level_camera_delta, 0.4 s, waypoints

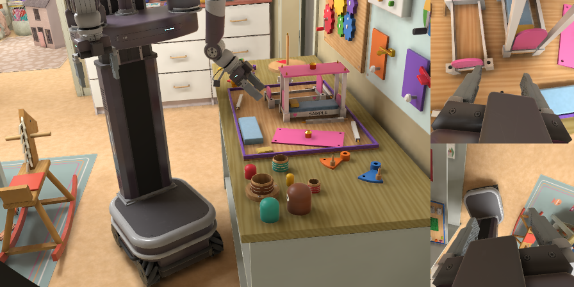R -377 414 1302, 0 100 0, -85 0 -53, 94. L 120 583 1554, 68 73 -9, -20 6 -98, 74. Base. Camera 667, -3 45 89, 100 7 0

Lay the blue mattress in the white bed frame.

R500500500500500500500 L484500428517552509500 B500500500
